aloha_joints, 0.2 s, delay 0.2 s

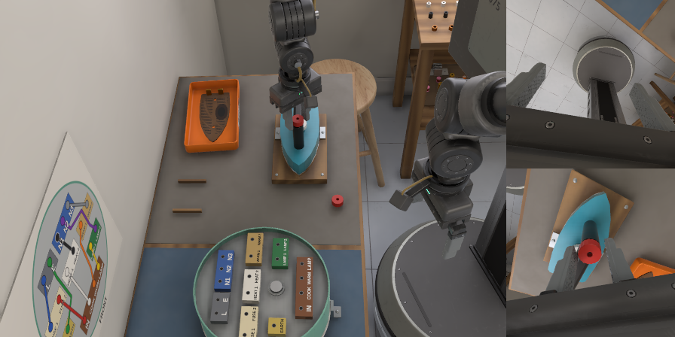R joints 106 30 -125 118 -60 0 -114, 456 -230 921, 0 0 -100, 95 32 0, 37. L joints 140 19 -138 144 -38 10 -161, 347 201 1052, 0 0 -100, 0 -100 0, 110. Torso joints 761. Base. Camera 712 675 1930, -9 -62 -78, -96 27 -10
[2.439, 0.328, -2.412, 2.510, -0.672, 0.171, -2.812, 1.00, 1.853, 0.517, -2.189, 2.059, -1.039, 0.003, -1.998, 0.33, 0.761, 0.000, 0.000, 0.000]

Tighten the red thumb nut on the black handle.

[2.439, 0.328, -2.412, 2.509, -0.672, 0.172, -2.812, 1.00, 1.862, 0.514, -2.204, 2.060, -1.024, 0.008, -2.495, 0.13, 0.761, 0.000, 0.000, 0.000]
